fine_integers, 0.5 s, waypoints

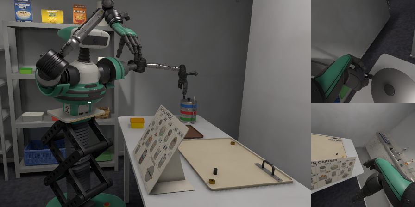R 495 -136 1275, 0 0 -100, 100 0 0, 96, tips 15 -12 123, 21 106 124, 4 106 125, -13 107 122, -28 104 102. L 246 848 962, 0 -1 -100, 39 -92 0, 26, tips 14 -26 125, 23 -67 125, 6 -67 125, -10 -40 65, -22 -39 58. Base. Camera 1206 -971 1312, -55 81 -21, 82 57 3
49458,-13617,127476,-22231,-22198,10,9600,1496,-1204,12306,2111,10564,12424,395,10632,12532,-1254,10668,12163,-2814,10436,10223,24556,84799,96209,30747,6233,-62,2608,1444,-2605,12454,2345,-6737,12549,587,-6691,12525,-1012,-4034,6506,-2165,-3913,5843,0,0,0

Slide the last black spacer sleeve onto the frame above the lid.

49449,-13643,127478,-22229,-22198,4,9600,1492,-1200,12307,2112,10562,12425,393,10631,12533,-1256,10666,12164,-2815,10434,10224,24514,84768,100235,30736,6224,-64,2603,1445,-2617,12454,2339,-6723,12548,584,-6691,12522,-1020,-4055,6545,-2144,-3946,5900,-1,-1,-1
